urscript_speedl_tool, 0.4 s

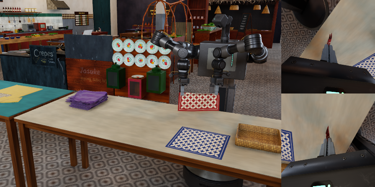R 294 535 1750, 0 100 0, -4 0 100, 2. L 541 534 1767, 1 100 0, 4 0 -100, 2. Base. Camera 689, 0 29 96, 100 0 0

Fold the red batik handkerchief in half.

speedl(in_tool([0.028, -0.013, 0.042, -0.05, 0.01, -0.28]), a=5) # right
rq_move(255) # right
speedl(in_tool([-0.027, -0.048, 0.043, 0.06, -0.01, -0.30]), a=5) # left
rq_move(255) # left
set_base([0.000, 0.000, 0.000])
